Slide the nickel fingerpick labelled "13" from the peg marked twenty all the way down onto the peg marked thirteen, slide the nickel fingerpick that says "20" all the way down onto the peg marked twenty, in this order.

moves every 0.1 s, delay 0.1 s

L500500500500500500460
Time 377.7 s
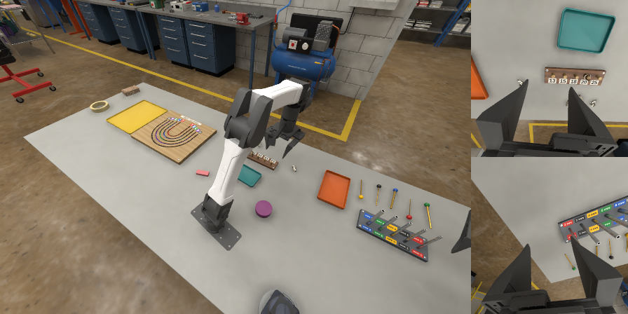C547 R650636281500600500426500568075 L541640382501600500426501567075

L497501503502500499460
L491503509505499497472
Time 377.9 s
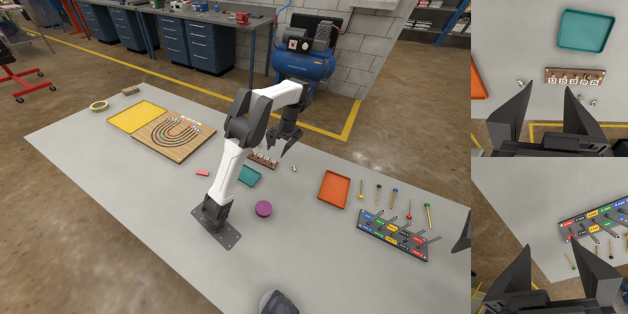C547 R650636281500600500426500568075 L541640382501600500426501567049

L486505514509498493500
L483507517511498490500
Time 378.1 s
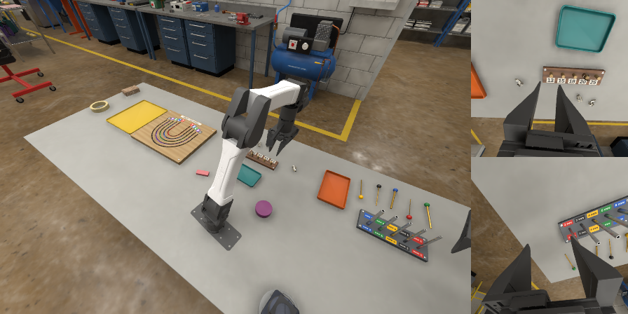C547 R650636281500600500426500568075 L539641383503600504425500566032

L480509521514497488500
L477510525516496487500
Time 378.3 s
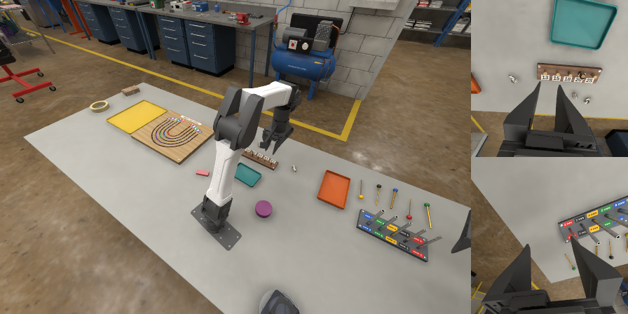C547 R650636281500600500426500568075 L535642387510599511424500565032

L475510527517496487500
L475510527517496487500
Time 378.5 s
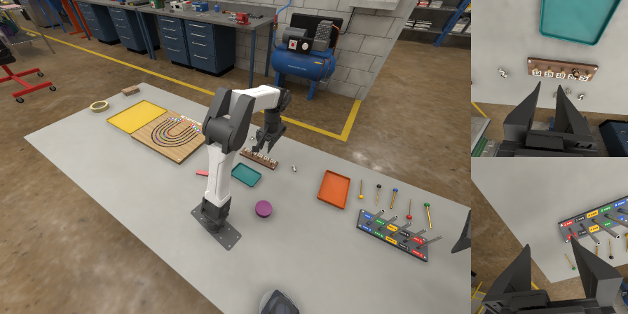C547 R650636281500600500426500568075 L531644391518596522422500563032

L476512525516496487500
L479515522514497489500
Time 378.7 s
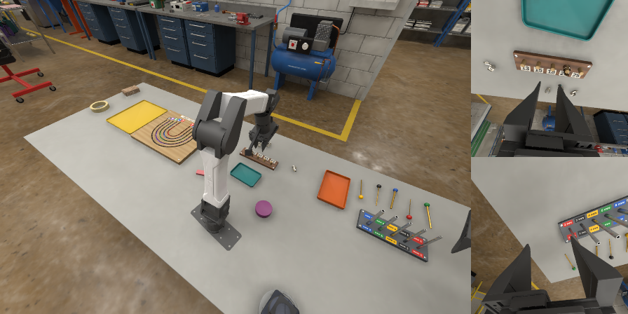C547 R650636281500600500426500568075 L526646396524591533420499561032

L484518516510498492500
L490519509
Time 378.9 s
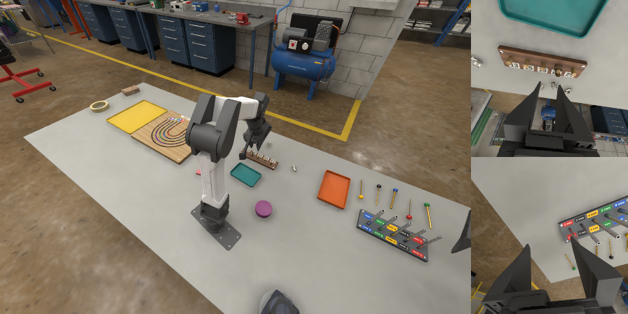C547 R650636281500600500426500568075 L522649400529586541419500559032

L495515504503500498500
L499508502
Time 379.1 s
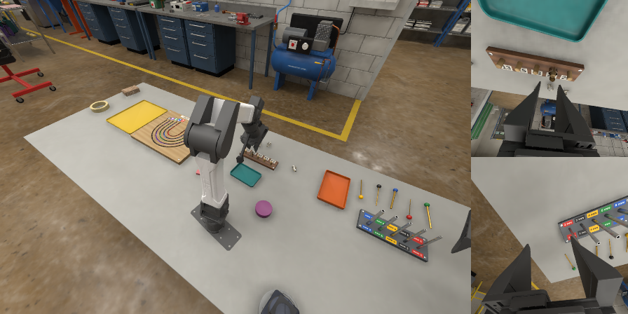C547 R650636281500600500426500568075 L520652401531585543419500558032

hold
L501501501500500499500
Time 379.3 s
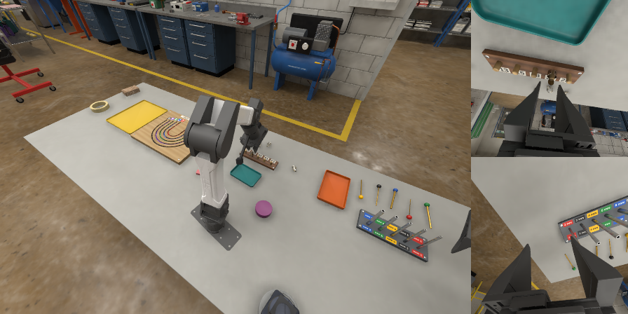C547 R650636281500600500426500568075 L520654402531584544419499558032

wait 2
L499504500500499500500
L497508500500498501500
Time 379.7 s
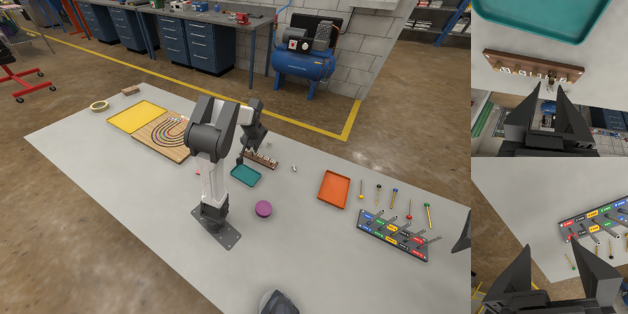C547 R650636281500600500426500568075 L520654402531584544419500558032

L497511500500497501500
L497511501
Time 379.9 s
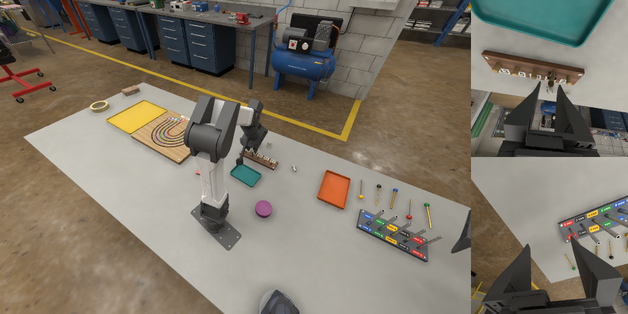C547 R650636281500600500426500568075 L520655402530584544418499558032

L498510501
L499508501501499500500
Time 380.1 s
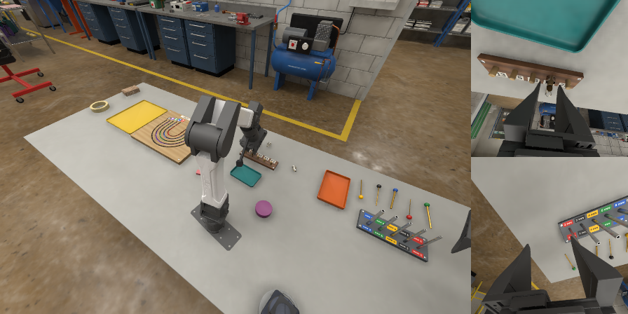C547 R650636281500600500426500568075 L519657401529585544417499556032

L499506501
hold
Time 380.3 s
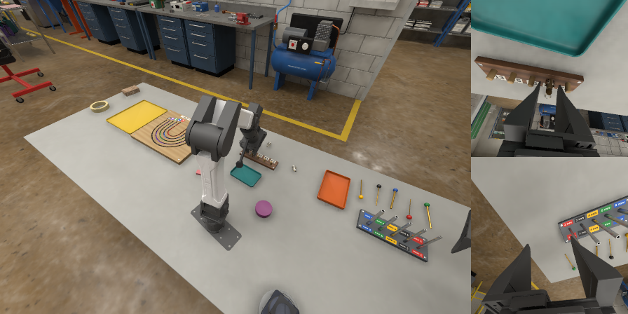C547 R650636281500600500426500568075 L519659401529584545417499556032

L500501501
hold
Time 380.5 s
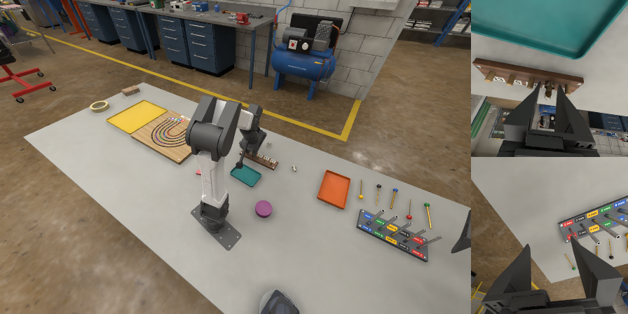C547 R650636281500600500426500568075 L519659401529584545417499556032

L499500501500499500483
hold
hold
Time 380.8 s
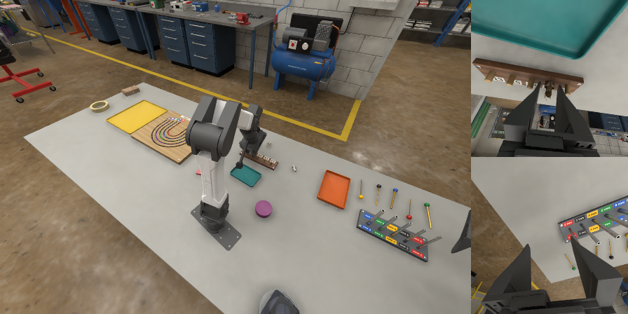C547 R650636281500600500426500568075 L519659401529584545417499556027

L500501501
hold
